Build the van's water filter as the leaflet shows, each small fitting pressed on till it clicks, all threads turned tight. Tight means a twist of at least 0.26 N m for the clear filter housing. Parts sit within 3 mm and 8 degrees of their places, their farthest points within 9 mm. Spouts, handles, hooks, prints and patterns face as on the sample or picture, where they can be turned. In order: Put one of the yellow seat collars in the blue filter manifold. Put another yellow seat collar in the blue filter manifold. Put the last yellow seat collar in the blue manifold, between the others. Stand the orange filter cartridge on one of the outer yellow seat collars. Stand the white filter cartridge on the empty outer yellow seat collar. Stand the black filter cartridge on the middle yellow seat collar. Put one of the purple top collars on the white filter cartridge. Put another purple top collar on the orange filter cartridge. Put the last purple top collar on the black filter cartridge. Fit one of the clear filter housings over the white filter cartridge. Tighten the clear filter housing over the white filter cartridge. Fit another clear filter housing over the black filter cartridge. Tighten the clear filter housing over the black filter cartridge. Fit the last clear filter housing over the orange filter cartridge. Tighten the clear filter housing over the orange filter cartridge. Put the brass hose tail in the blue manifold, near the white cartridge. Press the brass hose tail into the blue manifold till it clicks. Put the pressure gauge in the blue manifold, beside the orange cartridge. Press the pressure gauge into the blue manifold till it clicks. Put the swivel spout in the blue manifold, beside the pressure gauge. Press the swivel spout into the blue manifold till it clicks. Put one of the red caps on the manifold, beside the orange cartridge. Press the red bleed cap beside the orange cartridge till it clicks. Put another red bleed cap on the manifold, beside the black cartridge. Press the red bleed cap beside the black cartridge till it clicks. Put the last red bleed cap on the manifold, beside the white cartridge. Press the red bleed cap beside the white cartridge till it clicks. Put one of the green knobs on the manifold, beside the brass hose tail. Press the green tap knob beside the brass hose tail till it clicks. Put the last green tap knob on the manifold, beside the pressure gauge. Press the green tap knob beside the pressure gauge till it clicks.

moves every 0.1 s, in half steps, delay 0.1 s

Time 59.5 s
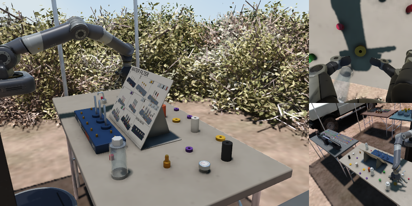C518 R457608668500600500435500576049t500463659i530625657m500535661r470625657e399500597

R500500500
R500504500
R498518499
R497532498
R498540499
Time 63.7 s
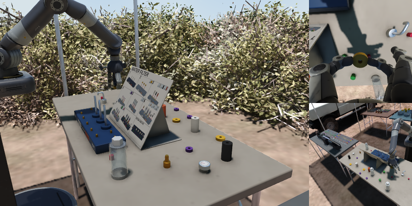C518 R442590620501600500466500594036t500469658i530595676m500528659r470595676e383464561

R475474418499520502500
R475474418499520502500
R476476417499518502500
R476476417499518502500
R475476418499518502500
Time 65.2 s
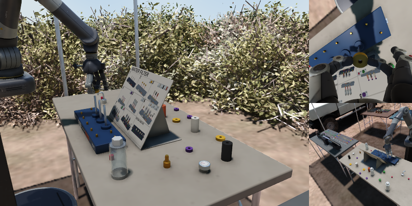C518 R424581560500600500514500599036t500469658i530595676m500528659r470595676e352446542

hold
hold
hold
R500508500
R500518500
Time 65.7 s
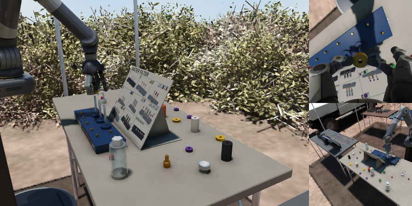C518 R424581560500600500514500599036t500469658i530595676m500528659r470595676e352446542

R501520498
R501516498
R500518500
R499524502
R500534500
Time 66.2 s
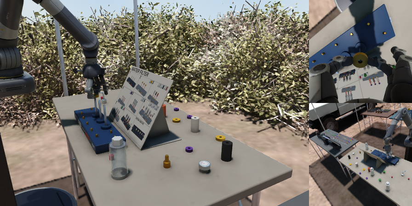C518 R424587560500600500514500599036t500469658i530595676m500528659r470595676e357449540

R500544500
R500554500
R500556500
R500552500
R499546502
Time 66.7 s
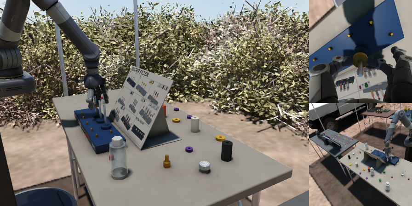C518 R424601560500600500514500599036t500469658i530595676m500528659r470595676e366455538

R499538502
R500530500
R500522500
R498516499
R498508499
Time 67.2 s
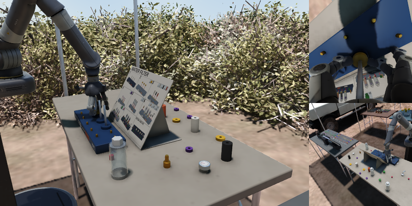C518 R424610560500600500514500599036t500469658i530595676m500528659r470595676e372459538

R500502500
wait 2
R500502500t500503499m500494498
Rt500501500m500499500
Rt500498500m500501500
Rt500497500m500502500
Rt500496500m500503500
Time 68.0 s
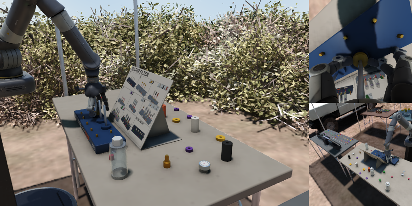C518 R424610560500600501514499599040t500466658i530595676m500530659r470595676e372459538

hold
hold
hold
R500488500t500498501i500506497m500502501r500507497
R499472502i500514493m500503501r500518490
R499450504i500518490r500520488
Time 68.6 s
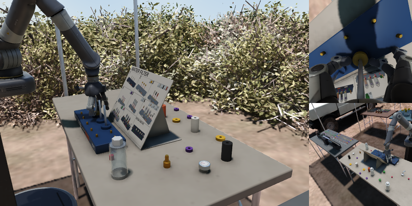C518 R424607560500600500514500599047t500463659i530601673m500533660r470602673e370457538

R498430506500502500500i500517489m500502501r500518488
R499412509i500515489r500513491
R497404515500504500500i500511491r500509493
R495412528499508502500i500507494
R493426541500510503500
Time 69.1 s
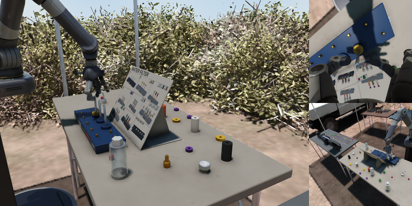C518 R423584564501600500517500598049t500463659i530623658m500535661r470623658e354446544

R490446559500512503500r500502498e468480528
R486464571500516500500i500501499r500501499e480486528
R482480580500518500500
R480488587502520501500
R482492588502520501500
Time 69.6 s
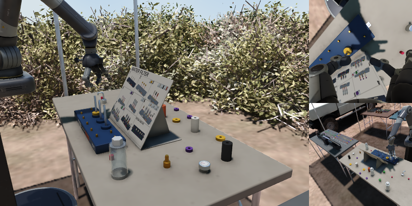C518 R419575584500600500533500595049t500463659i530624657m500535661r470624657e349442553

R483492586500520500500
R482492588500520500500
R482490588502518501500
R480492587502518501500
R481492585500520500500
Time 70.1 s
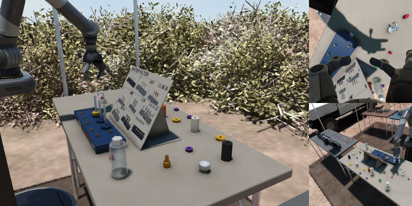C518 R413572608500600500550500587049t500463659i530624657m500535661r470624657e351442561

R483492586500520500500
R482492588502520501500
R482498588503518500500
R482504583501518498500e526514529
R483510572500516500500
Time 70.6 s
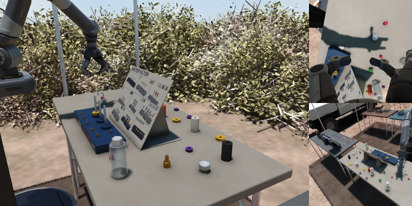C518 R408571632500600499566500575049t500463659i530624657m500535661r470624657e356445570

R486516561502514501500
R491516543503510500500
R496512527501506498500
R496506512
hold
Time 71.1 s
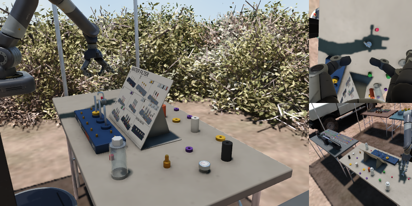C518 R406575642500600499572500570049t500463659i530624657m500535661r470624657e361448576

hold
hold
B499500498
B497500492
B495500483
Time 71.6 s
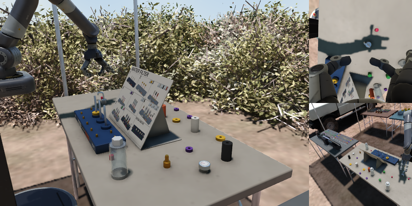C518 R406575641500600500572500569049t500463659i530624657m500535661r470624657e360448575

B492500473
R502500497 B489500465
B486501457
B484501450
B482501444
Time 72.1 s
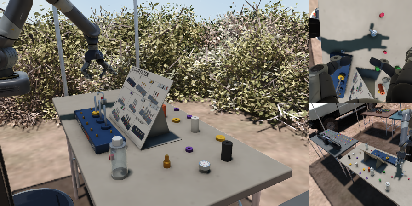C518 R412575621500600500582500558049t500463659i530624657m500535661r470624657e357448563

B480501439
B478501433
R499500497 B477502428
B476502424
R501500498 B475502423
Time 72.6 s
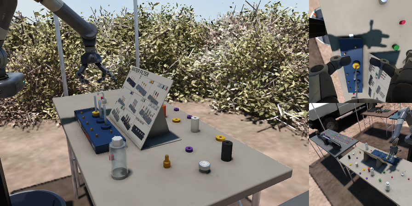C518 R415575584500600500594500534049t500463659i530624657m500535661r470624657e346448542

B474502422
B474502421
B474502421
B475502422
B476502425
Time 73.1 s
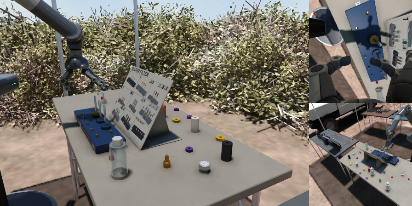C518 R405575542500600500600500504049t500463659i530624657m500535661r470624657e327448523

B477502429
B478502433
B480502438
B482501444
R501500502 B484501451
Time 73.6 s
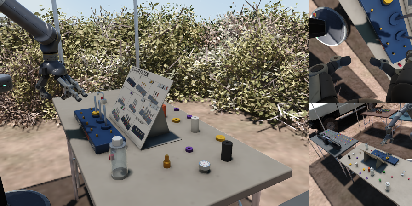C518 R388575510500600500598500479049t500463659i530624657m500535661r470624657e308448512

B486501457
B489501465
B492501474
R503500501 B495501482
B497501490
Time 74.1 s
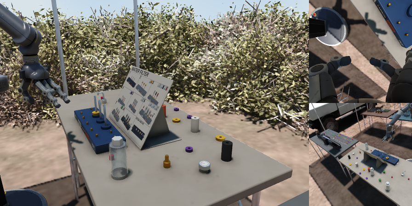C518 R378575498500600500595500467049t500463659i530624657m500535661r470624657e298448508

R501500502 B502501496
R501500502 B510501498
B519501497
B528500493
B537500489
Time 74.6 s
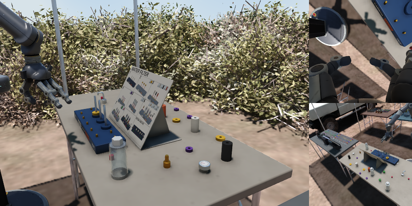C518 R384575494500600500594500467049t500463659i530624657m500535661r470624657e304448505

B545500489
B551500489
B557499488
B562499488
B565499489
